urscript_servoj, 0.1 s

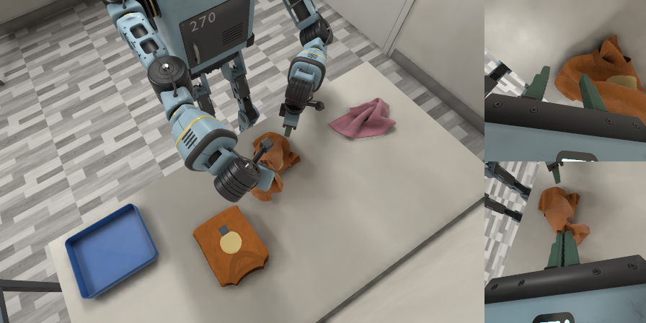R joints 100 6 -91 12 -58 103 -112, 597 -158 284, -29 48 -82, 86 52 0, 2. L joints 54 14 -54 89 46 -102 98, 444 65 88, -3 -6 -100, 69 -73 3, 50. Torso joints 506. Base. Camera 867 -329 999, -40 17 -90, 52 85 -7
servoj([1.7371, 0.1108, -1.5875, 0.2089, -1.0039, 1.7995, -1.9547]) # right
rq_move(251) # right
servoj([0.9394, 0.2483, -0.9426, 1.5558, 0.8086, -1.7845, 1.7052]) # left
rq_move(139) # left
set_torso([0.506])
set_base([0.000, 0.000, 0.0000])

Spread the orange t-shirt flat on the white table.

servoj([1.7370, 0.1076, -1.5876, 0.2013, -1.0040, 1.8022, -1.9591]) # right
rq_move(253) # right
servoj([0.9503, 0.2410, -0.9937, 1.5471, 0.8015, -1.7636, 1.5892]) # left
set_base([0.000, 0.000, -0.0002])
